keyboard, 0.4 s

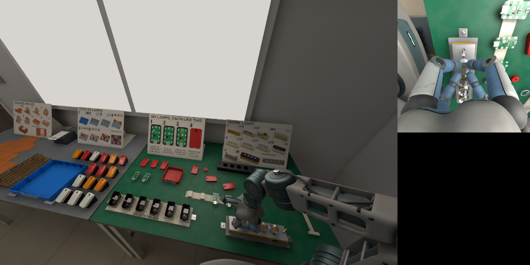R 187 629 250, 0 100 0, 82 0 57, 23, tips 0 -20 157, 22 0 157, 0 22 157, -21 0 157. Base. Camera 712, 0 57 82, 100 0 0

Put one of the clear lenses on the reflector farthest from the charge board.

> d1 r15 w1 z19 thumb 0 -16 1 index 16 0 2 middle 0 16 2 ring -17 0 2
